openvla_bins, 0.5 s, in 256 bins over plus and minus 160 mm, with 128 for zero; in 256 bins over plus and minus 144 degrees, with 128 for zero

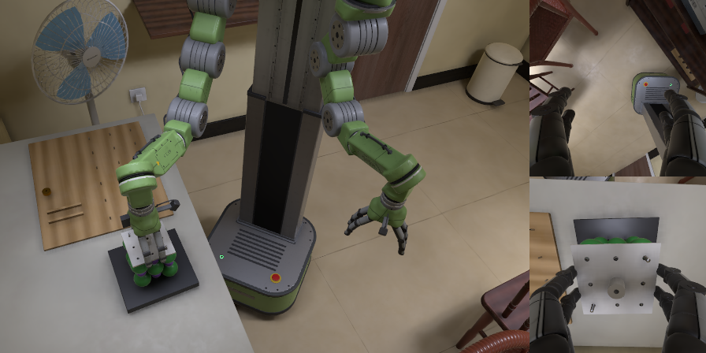R -304 173 1204, -8 67 74, 45 69 -57, 106, tips 18 -63 148, 18 59 147, -18 59 147, -18 -63 147. L 301 161 1249, -8 67 74, -93 -32 19, 126, tips 18 74 147, 18 -74 147, -18 -74 147, -18 74 147. Base. Camera 1993, 8 -67 -74

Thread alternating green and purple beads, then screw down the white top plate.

128 129 129 128 128 128 233 128 112 126 128 151 127 128 151 127 128 101 126 128 128 128 128 128 128 255 128 128 128 128 128 128 128 128 128 128 128 128 128 128 128
